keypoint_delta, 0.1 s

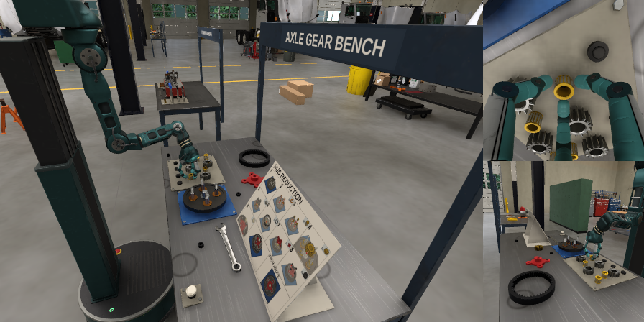R -244 681 1076, 0 100 0, -80 0 60, 36, tips 0 -26 153, 23 13 153, -23 13 152. Base. Camera 708, 1 49 87, 100 -2 0

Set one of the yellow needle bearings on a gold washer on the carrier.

R500500500492500506508500494t500506500i495497500m504498500
